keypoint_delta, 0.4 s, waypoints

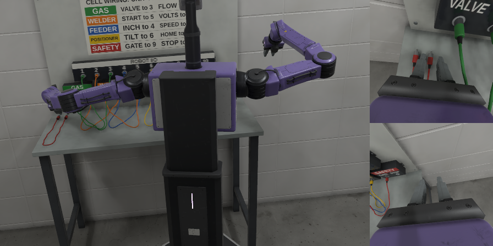R 406 522 2001, -7 71 70, 100 0 9, 30. L -703 780 1980, -2 71 71, 100 0 3, 30. Base. Camera 1628, -2 41 91, 100 6 0

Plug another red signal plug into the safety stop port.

R500500500 L500530516498499502498500499 B500500500
